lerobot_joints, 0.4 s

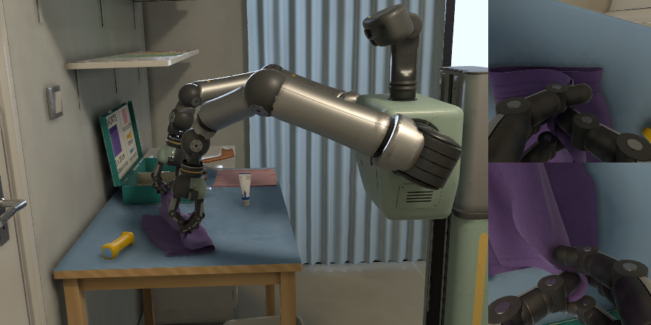R joints 116 38 -121 76 -66 13 121, 701 -323 887, 29 1 -96, 95 14 29, 0, tips 0 0 140, 23 -4 141, 0 15 148, -23 -8 139. L joints 116 -8 -121 72 -62 24 1, 610 -67 856, 18 1 -98, 97 16 18, 0, tips 0 -2 139, 23 8 140, 0 -16 149, -23 1 143. Torso joints 587. Base. Camera 439 1238 1352, 0 -97 -24, -100 0 -3
{"right_j1.pos": 115.6, "right_j2.pos": 37.8, "right_j3.pos": -121.4, "right_j4.pos": 75.9, "right_j5.pos": -65.6, "right_j6.pos": 12.8, "right_j7.pos": 121.1, "right_grip.pos": 0, "right_thumb_x.pos": 0.0, "right_thumb_y.pos": -0.1, "right_thumb_z.pos": 140.2, "right_index_x.pos": 23.0, "right_index_y.pos": -4.1, "right_index_z.pos": 141.3, "right_middle_x.pos": 0.0, "right_middle_y.pos": 14.6, "right_middle_z.pos": 148.1, "right_ring_x.pos": -23.0, "right_ring_y.pos": -7.6, "right_ring_z.pos": 139.2, "left_j1.pos": 115.7, "left_j2.pos": -7.9, "left_j3.pos": -121.4, "left_j4.pos": 71.9, "left_j5.pos": -62.3, "left_j6.pos": 24.3, "left_j7.pos": 0.6, "left_grip.pos": 0, "left_thumb_x.pos": 0.0, "left_thumb_y.pos": -1.9, "left_thumb_z.pos": 139.3, "left_index_x.pos": 23.0, "left_index_y.pos": 8.2, "left_index_z.pos": 139.5, "left_middle_x.pos": 0.0, "left_middle_y.pos": -15.8, "left_middle_z.pos": 148.8, "left_ring_x.pos": -23.0, "left_ring_y.pos": 1.3, "left_ring_z.pos": 143.4, "t1.pos": 587.1, "forward.pos": 0.0, "left.pos": 0.0, "turn_left.pos": 0.0}

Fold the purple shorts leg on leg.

{"right_j1.pos": 120.5, "right_j2.pos": 43.1, "right_j3.pos": -119.3, "right_j4.pos": 85.0, "right_j5.pos": -69.6, "right_j6.pos": 10.4, "right_j7.pos": 124.5, "right_grip.pos": 0, "right_thumb_x.pos": 0.0, "right_thumb_y.pos": 18.6, "right_thumb_z.pos": 126.9, "right_index_x.pos": 23.0, "right_index_y.pos": -8.4, "right_index_z.pos": 138.9, "right_middle_x.pos": 0.0, "right_middle_y.pos": -9.8, "right_middle_z.pos": 137.7, "right_ring_x.pos": -23.0, "right_ring_y.pos": -7.6, "right_ring_z.pos": 139.4, "left_j1.pos": 117.9, "left_j2.pos": -6.8, "left_j3.pos": -119.4, "left_j4.pos": 75.3, "left_j5.pos": -63.6, "left_j6.pos": 25.2, "left_j7.pos": 0.5, "left_grip.pos": 0, "left_thumb_x.pos": 0.0, "left_thumb_y.pos": -18.3, "left_thumb_z.pos": 127.5, "left_index_x.pos": 23.0, "left_index_y.pos": 8.5, "left_index_z.pos": 139.4, "left_middle_x.pos": 0.0, "left_middle_y.pos": 10.5, "left_middle_z.pos": 137.6, "left_ring_x.pos": -23.0, "left_ring_y.pos": 8.8, "left_ring_z.pos": 139.2, "t1.pos": 587.1, "forward.pos": 0.1, "left.pos": 0.0, "turn_left.pos": 0.0}
